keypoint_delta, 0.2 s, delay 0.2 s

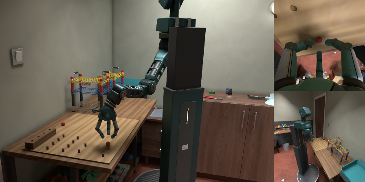R -143 532 1152, 1 100 0, 86 0 51, 39, tips 0 -28 152, 24 14 152, -24 14 152. Base. Camera 603, 0 24 97, 100 -2 0

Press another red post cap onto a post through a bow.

R502529499504498505491500497t500504500i497498500m504498500 B500500500
